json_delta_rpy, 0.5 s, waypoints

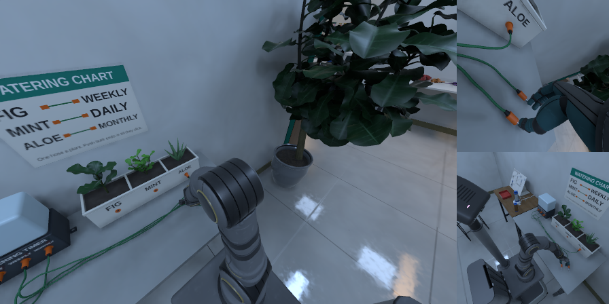R 368 -110 58, -13 -14 -98, 63 -78 2, 28, tips 13 19 104, 18 60 106, 3 60 105. Base. Camera 4 103 688, 59 -50 -63, -65 -76 0

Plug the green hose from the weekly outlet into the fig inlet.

{"arm": {"position": {"x": 0.0, "y": 2.2, "z": -46.9}, "rotation": {"roll": -0.1, "pitch": 0.0, "yaw": 1.4}, "thumb": {"thumb_x": -0.1, "thumb_y": -0.2, "thumb_z": 0.0}}, "base": {"forward": 0.0, "left": -0.2, "turn_left": 0.0}}
